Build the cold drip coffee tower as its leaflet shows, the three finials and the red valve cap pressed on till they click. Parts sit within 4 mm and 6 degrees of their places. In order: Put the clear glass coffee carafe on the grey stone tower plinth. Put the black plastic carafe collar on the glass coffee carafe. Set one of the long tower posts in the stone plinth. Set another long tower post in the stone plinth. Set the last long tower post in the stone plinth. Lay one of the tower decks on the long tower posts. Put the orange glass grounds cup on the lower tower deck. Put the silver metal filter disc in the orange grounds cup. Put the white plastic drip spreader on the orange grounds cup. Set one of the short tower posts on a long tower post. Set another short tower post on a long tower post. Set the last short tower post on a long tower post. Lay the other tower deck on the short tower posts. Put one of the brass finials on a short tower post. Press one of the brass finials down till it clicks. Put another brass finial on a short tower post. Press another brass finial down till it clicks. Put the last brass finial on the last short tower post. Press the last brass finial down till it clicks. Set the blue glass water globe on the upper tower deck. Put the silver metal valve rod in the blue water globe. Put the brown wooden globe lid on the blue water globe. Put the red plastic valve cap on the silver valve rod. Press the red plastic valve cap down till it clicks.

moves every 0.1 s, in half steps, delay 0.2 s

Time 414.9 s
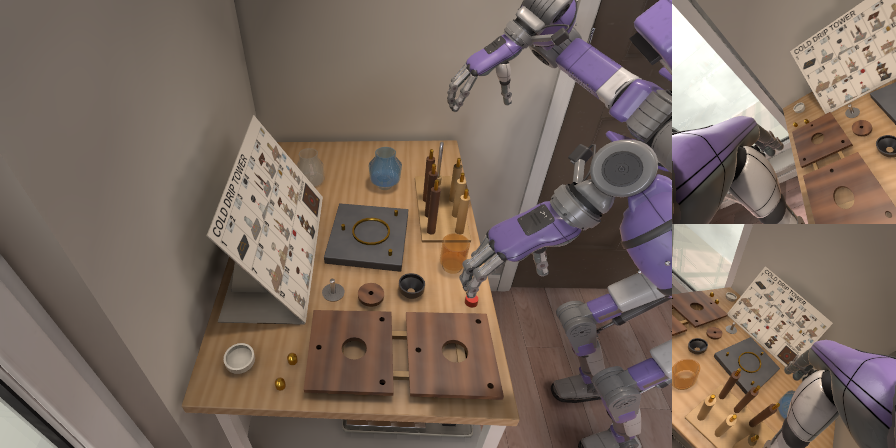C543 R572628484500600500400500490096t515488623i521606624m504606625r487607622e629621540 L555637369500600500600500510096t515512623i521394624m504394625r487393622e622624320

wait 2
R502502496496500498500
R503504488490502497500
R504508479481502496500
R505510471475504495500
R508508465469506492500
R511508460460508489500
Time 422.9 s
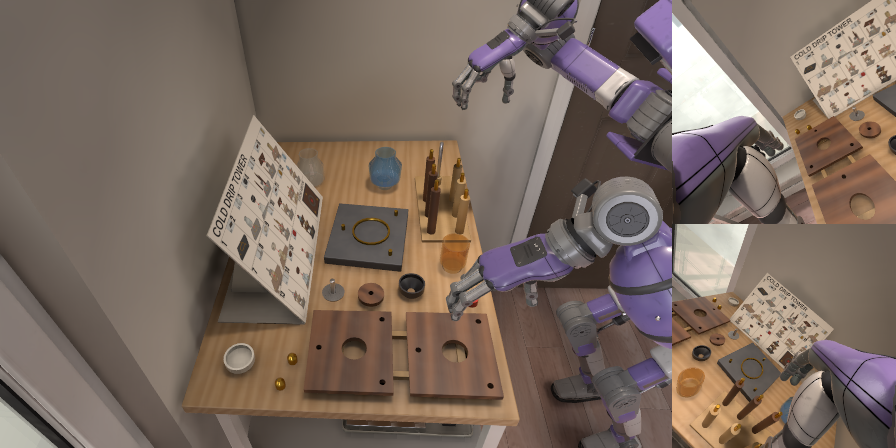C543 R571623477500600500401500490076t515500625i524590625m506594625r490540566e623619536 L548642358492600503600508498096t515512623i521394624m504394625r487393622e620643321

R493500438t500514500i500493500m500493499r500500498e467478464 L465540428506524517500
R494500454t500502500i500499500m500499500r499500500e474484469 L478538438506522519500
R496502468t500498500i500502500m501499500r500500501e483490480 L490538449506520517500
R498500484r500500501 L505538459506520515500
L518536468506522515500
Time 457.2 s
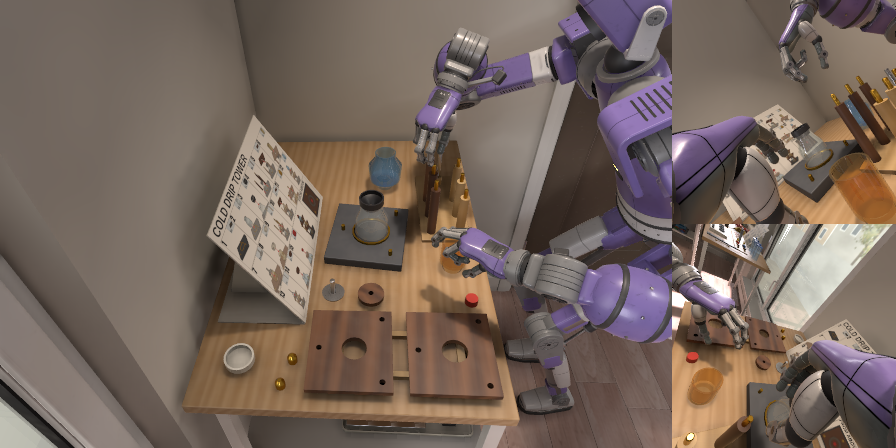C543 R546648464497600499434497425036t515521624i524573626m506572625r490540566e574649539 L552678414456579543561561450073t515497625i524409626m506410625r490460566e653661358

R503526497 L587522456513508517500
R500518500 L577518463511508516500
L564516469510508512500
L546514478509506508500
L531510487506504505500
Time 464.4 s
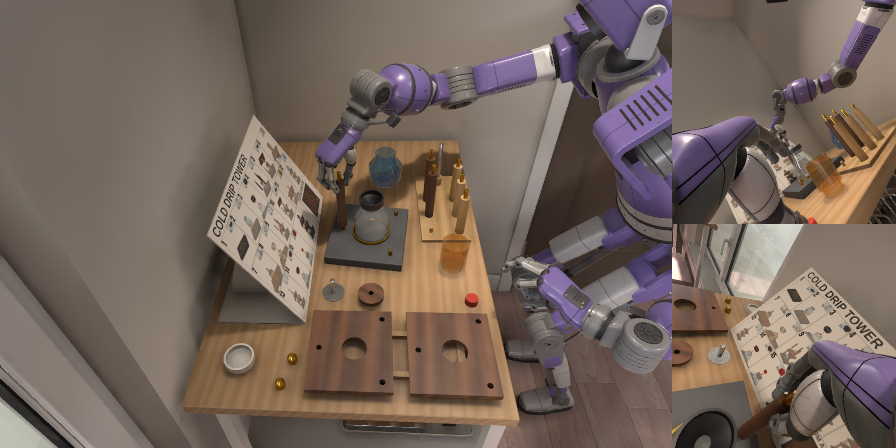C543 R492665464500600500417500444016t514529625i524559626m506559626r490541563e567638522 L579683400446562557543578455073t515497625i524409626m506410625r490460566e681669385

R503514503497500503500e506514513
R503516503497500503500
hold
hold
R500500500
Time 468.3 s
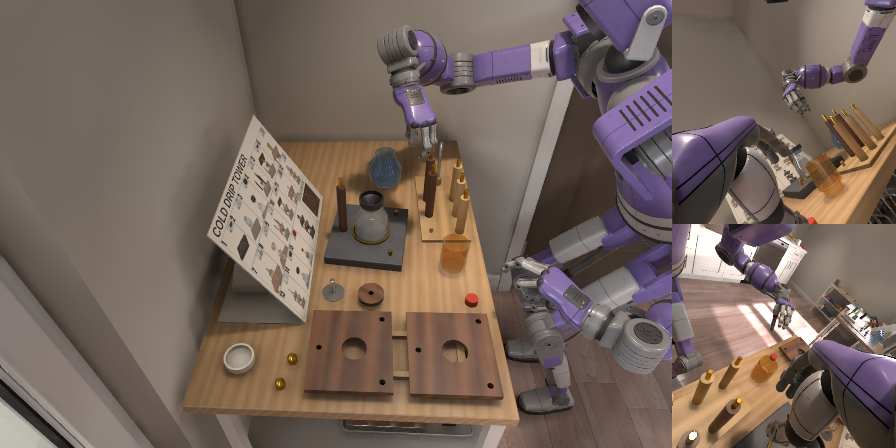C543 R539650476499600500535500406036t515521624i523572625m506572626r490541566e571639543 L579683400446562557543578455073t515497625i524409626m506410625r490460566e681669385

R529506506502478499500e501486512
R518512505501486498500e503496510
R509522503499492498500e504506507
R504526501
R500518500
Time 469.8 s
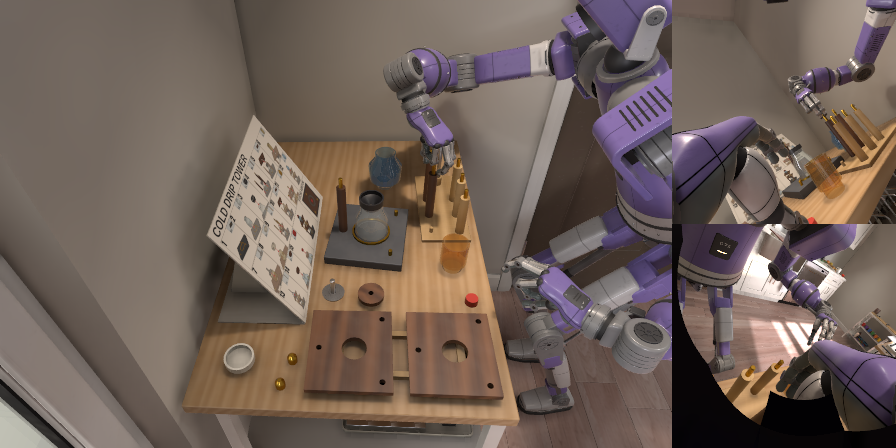C543 R548665478500600500558500419036t515521624i523572625m506572626r490541566e575642548 L579683400446562557543578455073t515497625i524409626m506410625r490460566e681669385

R500528500
R500514500
R500504500
hold
hold
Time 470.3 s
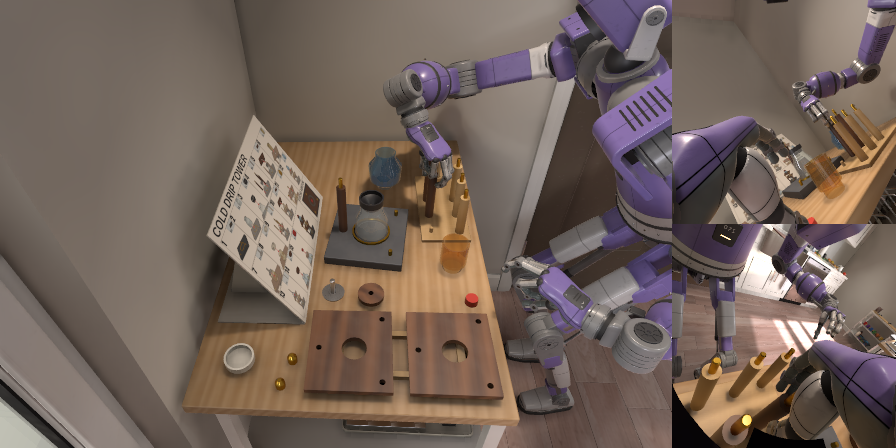C543 R548673478500600500558500419036t515521624i523572625m506572626r490541566e577646548 L579683400446562557543578455073t515497625i524409626m506410625r490460566e681669385

Rt500503500i500497500m500497500
Rt500505500i500495500m500495500
Rt500505500i500495500m500494500
Rt500505500i500495500m500494500
Rt500504500i500495500m500494500
Rt500504500i500495500m500494500
Rt500504500i500495500m500494500
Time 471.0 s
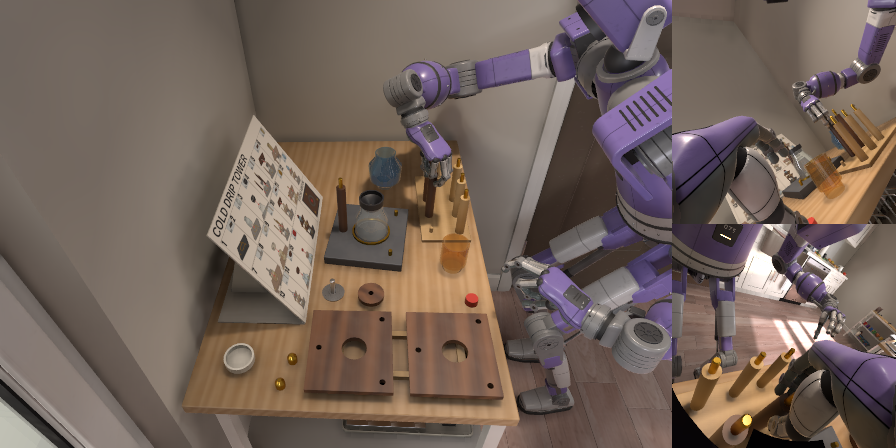C543 R548673478500600500558500419023t515527624i523566626m506565626r490541566e577646548 L579683400446562557543578455073t515497625i524409626m506410625r490460566e681669385

Rt500504500i500495500m500494500
Rt500499500i500494500m500500499
Rt500504499i500499499m500498498
R500498500r500500498
R500484500
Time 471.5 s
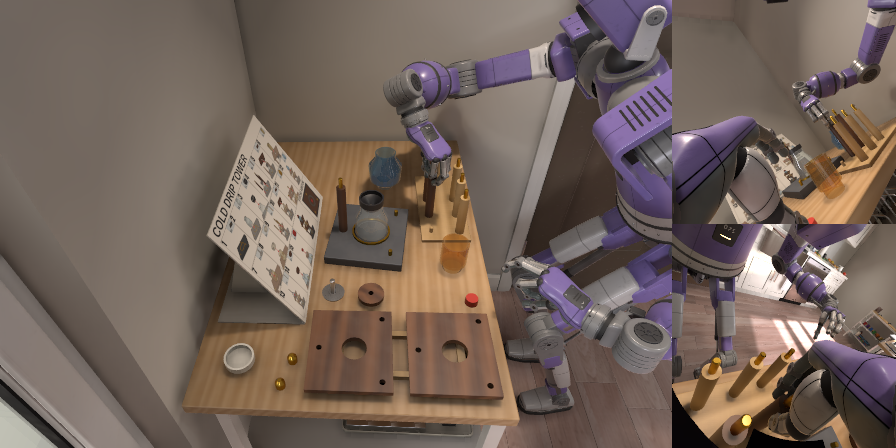C543 R548673478500600500558500419017t515528625i524559626m506560626r490541566e577646548 L579683400446562557543578455073t515497625i524409626m506410625r490460566e681669385

R499466498m500498500r500500498
R496452493500502500500
R490450486500506500500
R475460466500514500500
R459476447500522500500
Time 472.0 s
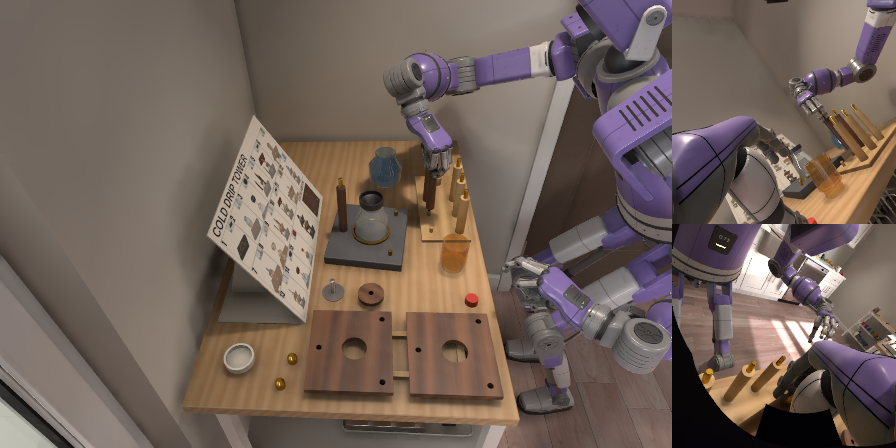C543 R548665477500600500557500418016t515529625i524561625m506561626r490541563e575643547 L579683400446562557543578455073t515497625i524409626m506410625r490460566e681669385

R447486432500530500500e473476450
R439490422500534500500e474474441
R436492417500536500500e476476434
R439494420501536502500
R442494423501534502500
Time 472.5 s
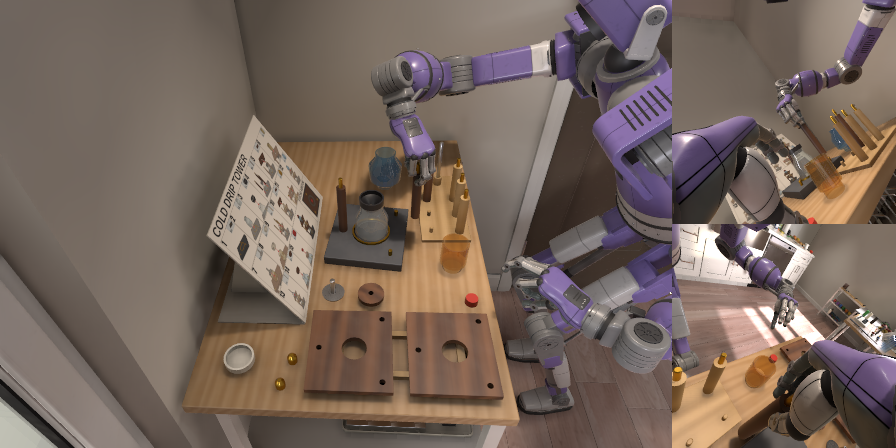C543 R536660463501600500538500407016t515529625i524561625m506561626r490541563e568637535 L579683400446562557543578455073t515497625i524409626m506410625r490460566e681669385

R446494430499530502500
R459502447499522502500
R473512464499516502500
R487520483
R494524495501504502500
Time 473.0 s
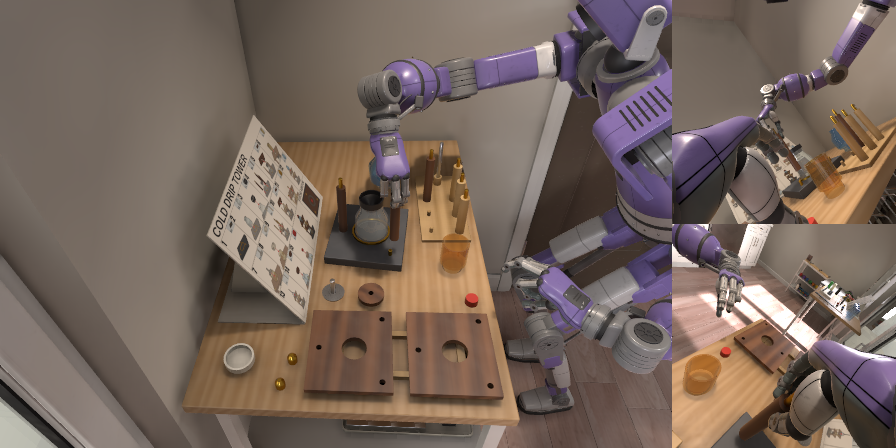C543 R521659443501600500510500400016t515529625i524561625m506561626r490541563e565631517 L579683400446562557543578455073t515497625i524409626m506410625r490460566e681669385

R498518499
R500506500
hold
hold
R497506497
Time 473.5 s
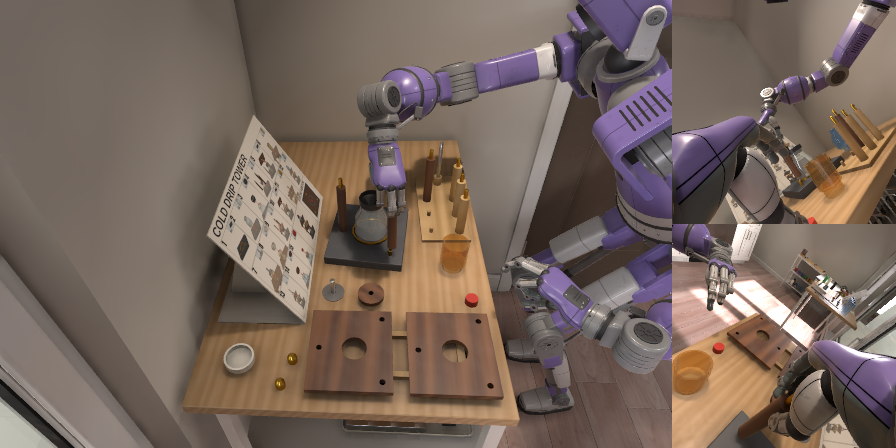C543 R520663441500600500506500400016t515529625i524561625m506561626r490541563e565633515 L579683400446562557543578455073t515497625i524409626m506410625r490460566e681669385

R494512493
R494508495
R498502499
R500504500
R500512500
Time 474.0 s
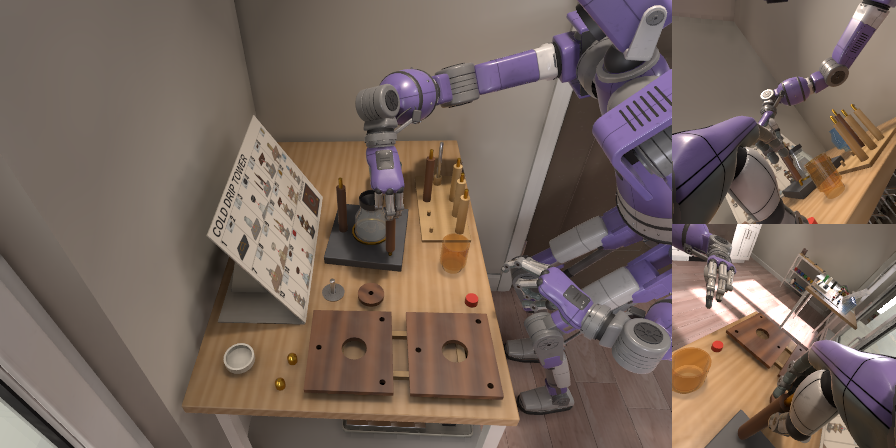C543 R519665440500600500506500400016t515529625i524561625m506561626r490541563e565633514 L579683400446562557543578455073t515497625i524409626m506410625r490460566e681669385

R502516501498500501500
R503516503497500503500
R504514505495500504500
R504514505497500503500
R503508503
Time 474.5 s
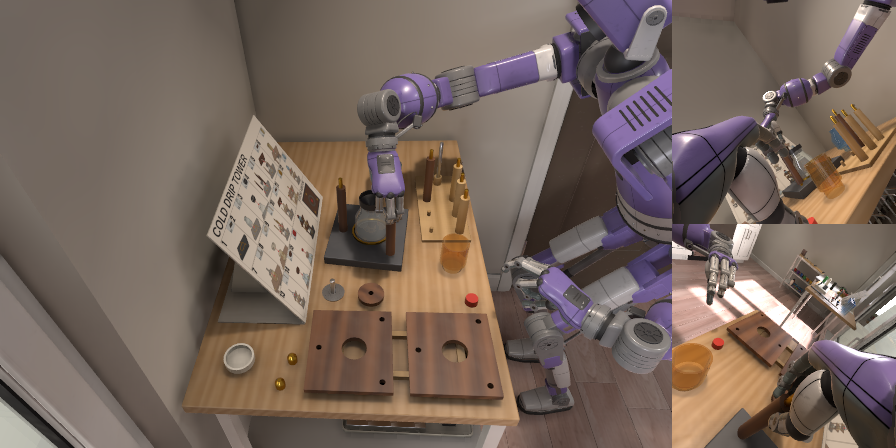C543 R520668441499600499506499400016t515529625i524561625m506561626r490541563e565635516 L579683400446562557543578455073t515497625i524409626m506410625r490460566e681669385

hold
hold
R500502500
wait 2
R500500500t500502499m500498499
R500498500t500499500i500500501m500499500
Ri500501500m500501500
R500496500t500499500i500502500m500502500
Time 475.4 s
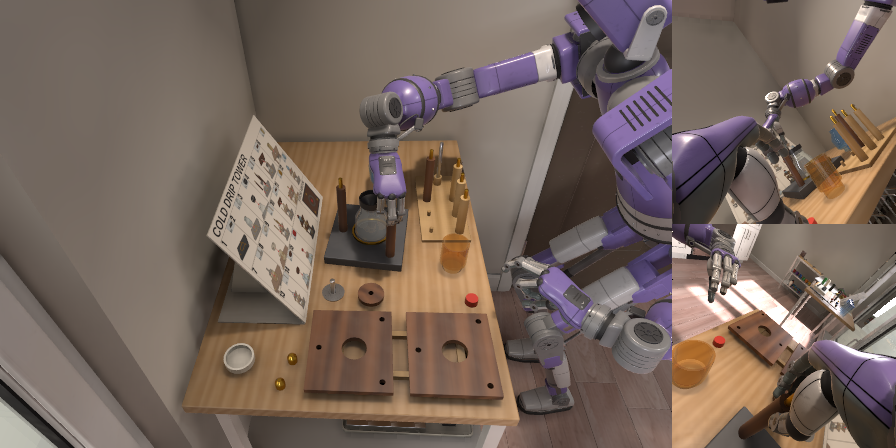C543 R520669441498600498506498400017t515529625i524561625m506561626r490541563e566638517 L579683400446562557543578455073t515497625i524409626m506410625r490460566e681669385

R500486500t500498500i500503499m500503500
R500474500t500497500i500504500m500503500
R500460500t500492500i500509500m500510500r500500501
R500450500t500494500r500500502e492466502
R500448500i500506500m500507499
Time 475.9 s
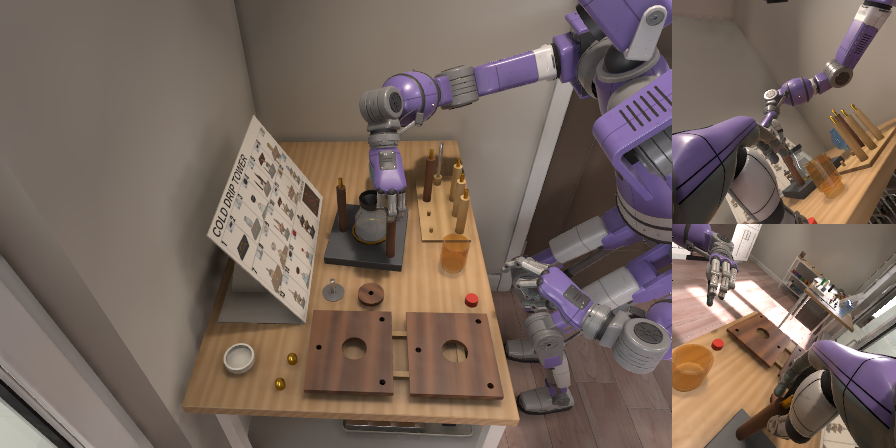C543 R520665441498600498506498400024t515526625i524565625m506564626r490541563e566636517 L579683400446562557543578455073t515497625i524409626m506410625r490460566e681669385

R500452500t500500499
R500462500r500500501
R500472500
R500486500
hold
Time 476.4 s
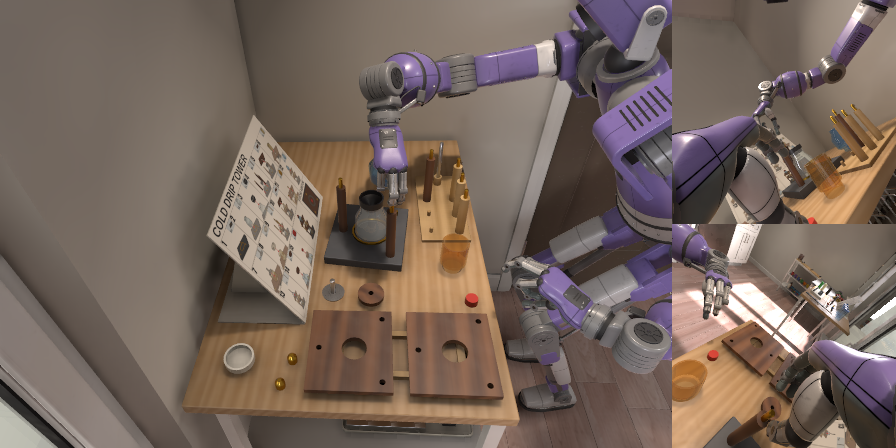C543 R520653441498600498506498400036t515521624i524572625m506573625r490540566e564628517 L579683400446562557543578455073t515497625i524409626m506410625r490460566e681669385

hold
R500500500
B498504500
B493511500
B489518499
B485525499
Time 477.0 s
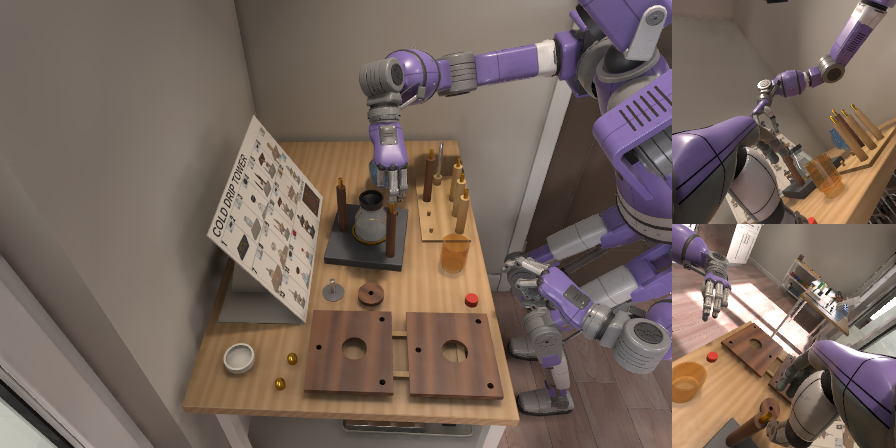C543 R520652441498600498506498400036t515521624i524572625m506573625r490540566e564627516 L580683400446562557543578455073t515497625i524409626m506410625r490460566e681669385

B483529499
B481532499
B480532499
B481531499
B484527499
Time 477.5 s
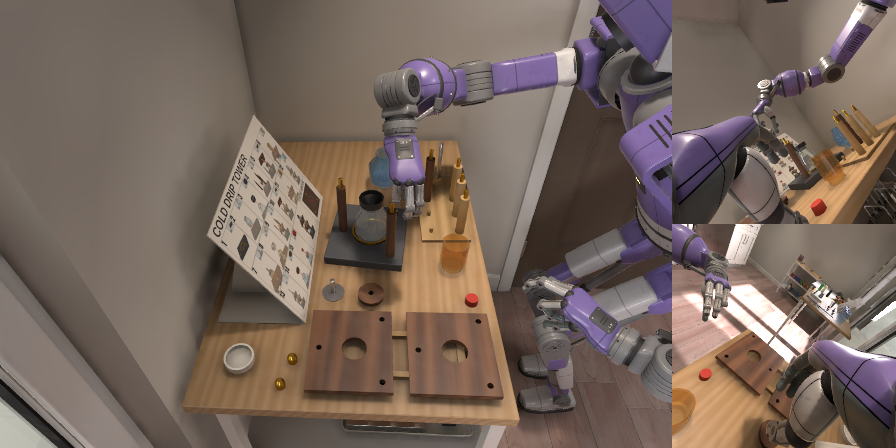C543 R527652427498600498506498400036t515521624i524572625m506573625r490540566e572627502 L587683386446562557543578455073t515497625i524409626m506410625r490460566e688669371

B487522499
B490516499
B495509500
hold
hold
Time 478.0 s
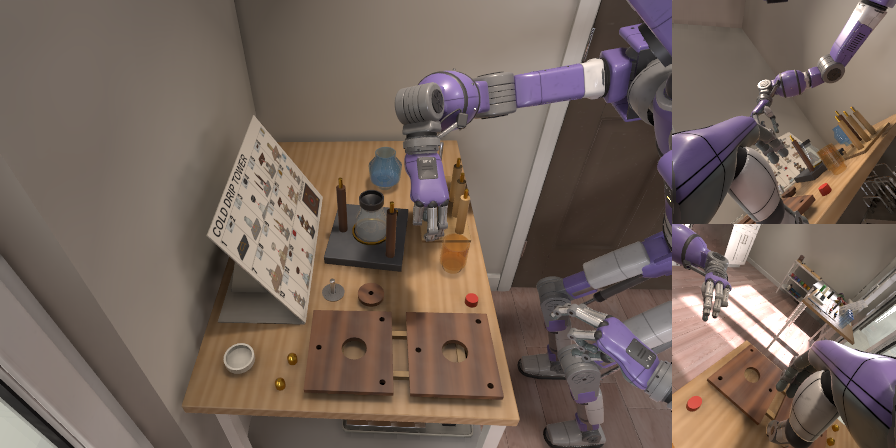C543 R535652413498600498506498400036t515521624i524572625m506573625r490540566e579627488 L594683371447562557543578455073t515497625i524409626m506410625r490460566e695669356

hold
hold
hold
hold
hold
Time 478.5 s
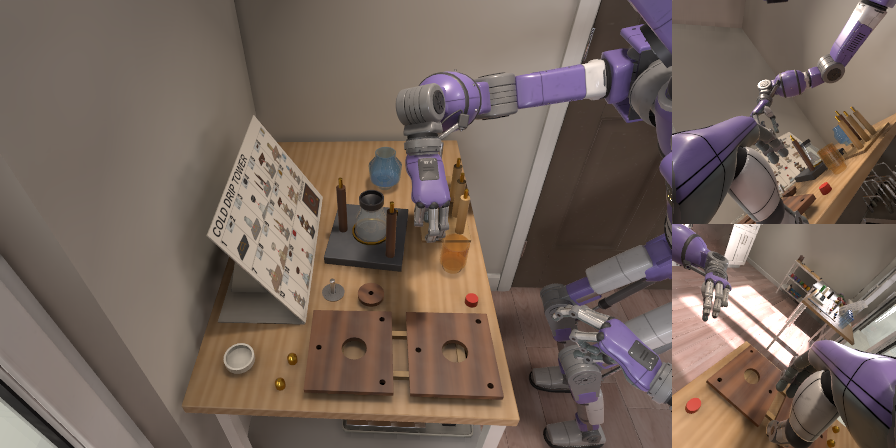C543 R535652413498600498506498400036t515521624i524572625m506573625r490540566e579627488 L594683371447562557543578455073t515497625i524409626m506410625r490460566e696669356

Re500508494
Re505526482
Re508538470
Re509536466
Re509534462
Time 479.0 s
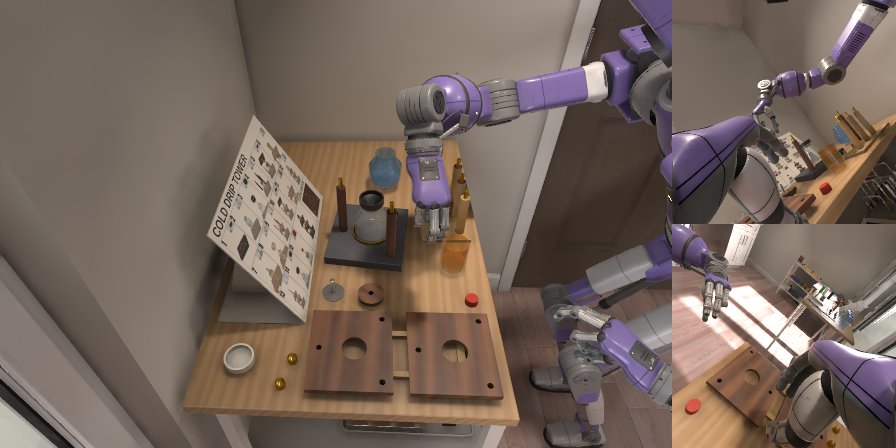C543 R535652412498600497506498400036t515521624i524572625m506573625r490540566e580630486 L594683371446562557543578455073t515497625i524409626m506410625r490460566e696669355

Re512532457
Re514530456
Re514522456
Re515518454
Re512512463
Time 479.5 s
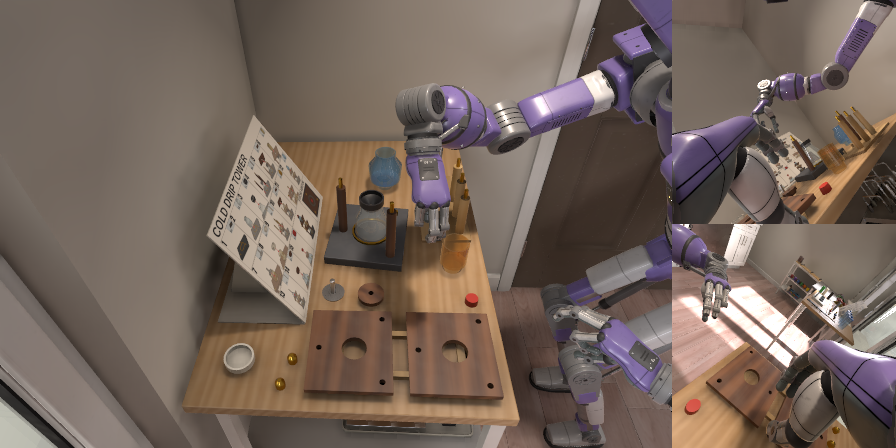C543 R535652413498600497506497400036t515521624i524572625m506573625r490540566e583639475 L594683371447562557543578455073t515497625i524409626m506410625r490460566e696669355

hold
hold
hold
hold
R501500510500506500500
R505500524500512500500e501518525
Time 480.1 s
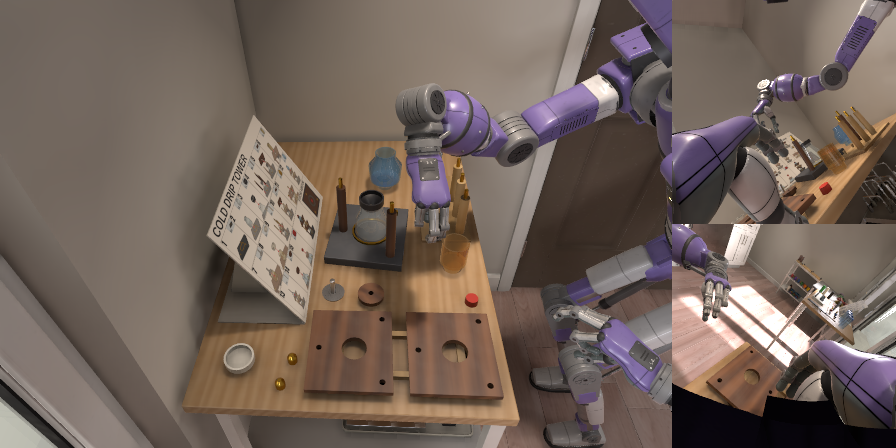C543 R535652412498600498506498400036t515521624i524572625m506573625r490540566e585642468 L594683371446562557543578455073t515497625i524409626m506410625r490460566e696669355

R507498536500518500500e502524541
R508498546500524500500e502526554
R509500556499530498500e503528566
R511498564499534498500e507524577
R511498565499536498500e508516583
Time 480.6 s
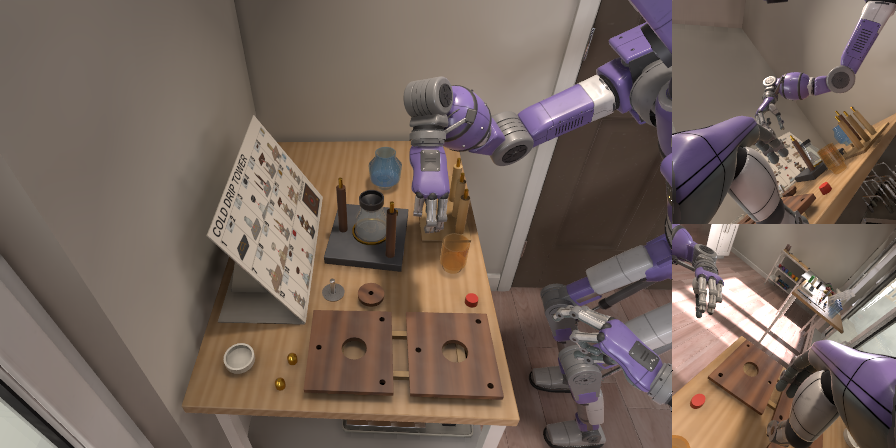C543 R536651420497600498492498400036t515521624i524572625m506573625r490540566e586647476 L594683371447562557543578455073t515497625i524409626m506410625r490460566e696669355

R511498565499536498500e510508587
R511500564499534498500e513502584
R511498565499534498500e515496583
R511498565499534498500e519502569
R511498565499534498500
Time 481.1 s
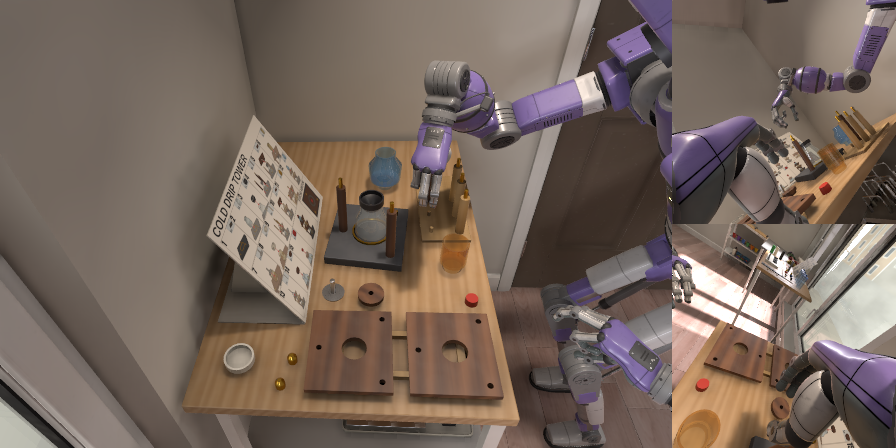C543 R539651437497600499460498408036t515521624i524572625m506573625r490540566e588651499 L594683371446562557543578455073t515497625i524409626m506410625r490460566e696669355

R511498564501534498500
R511498565501536498500
R512498567500536500500
R511500565502534499500e526492559
R511498565501534498500e526486559
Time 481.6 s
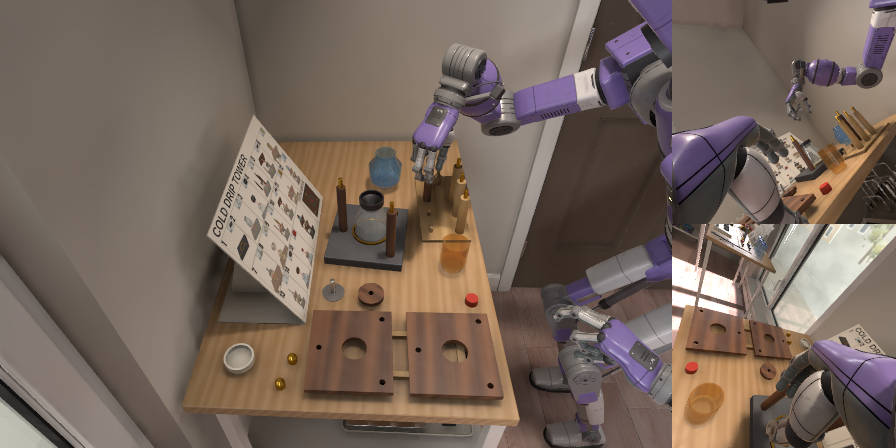C543 R543650455498600499432498427036t515521624i524572625m506573625r490540566e594653514 L594683371446562557543578455073t515497625i524409626m506410625r490460566e696669355

R511496565499536498500e530484558
R511498564499536498500e532480557
R511498565501534498500
R511498565502534499500e530488543
R511498564500534500500e533480548
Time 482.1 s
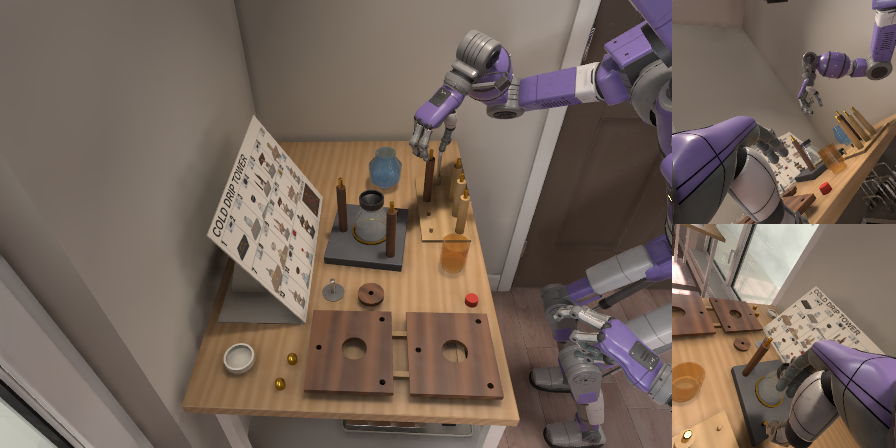C543 R546650474499600499411499454036t515521624i524572625m506573625r490540566e602650530 L594683371446562557543578455073t515497625i524409626m506410625r490460566e696669355

R510498560499532498500e532478545
R510500553499528498500
R508506539502522499500
R504514526502514499500
R502522512500506500500
